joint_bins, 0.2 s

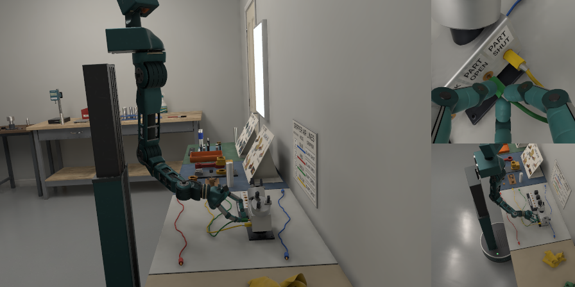R joints 55 -19 90 -82 47 -129, 376 -197 71, 65 -32 -68, -75 -16 -64, 9, tips 0 -17 152, 9 5 149, -10 6 150. Torso joints 798. Base. Camera 159 -1512 646, 10 97 -20, 99 -12 -6

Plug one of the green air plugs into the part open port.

128 128 127 128 128 128 0 128 128 128 128 128 128 128 128 128 128 128 128 128
